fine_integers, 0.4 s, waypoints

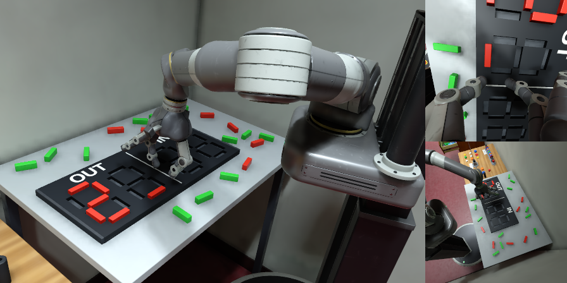R 467 72 876, 8 3 -100, 95 -30 6, 37, tips 0 -32 176, 30 122 159, 0 29 178, -30 124 157. Camera 154 883 1439, 20 -86 -48, -95 -28 11
46717,7187,87641,25177,18413,1264,3732,0,-3171,17592,3035,12242,15907,0,2891,17787,-3034,12446,15724

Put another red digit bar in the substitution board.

39169,-5119,87688,25119,19982,3117,3756,0,-3147,17564,3034,12492,15671,0,2827,17770,-3034,12371,15784
